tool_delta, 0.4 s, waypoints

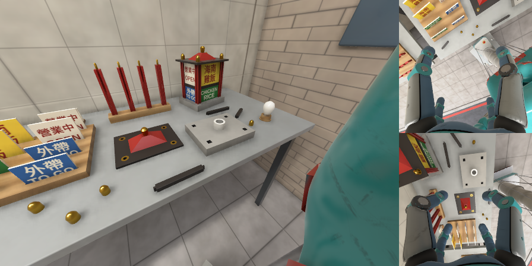R 13 -124 460, 0 100 0, -38 0 -92, 82, tips 0 -49 123, 47 0 123, 0 47 123, -47 0 123. L -318 -234 50, 0 100 1, 71 0 71, 126, tips 0 73 123, 73 0 123, 0 -73 123, -73 0 123. Base. Head -45 35. Camera 305, 0 57 82, 100 0 0

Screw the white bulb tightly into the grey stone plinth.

R579435603500500455493t500504500i497500500m500497500r503500500 L500500500
